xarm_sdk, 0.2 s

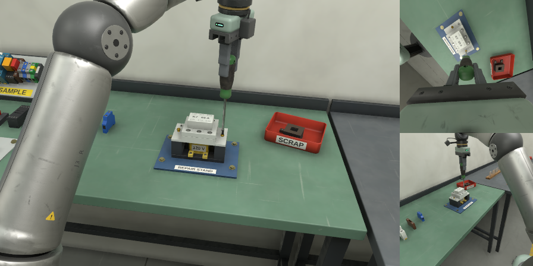R 579 -236 239, -1 1 -100, 91 -41 -1, 31. Camera -161 -262 535, 84 9 -54, 14 -99 4
arm.set_servo_cartesian([578.5, -235.6, 239.0, -179.3, -0.2, 65.5])
arm.set_gripper_position(239)

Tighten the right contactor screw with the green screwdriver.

arm.set_servo_cartesian([579.6, -234.9, 243.3, -179.8, 0.0, 89.3])
arm.set_gripper_position(173)
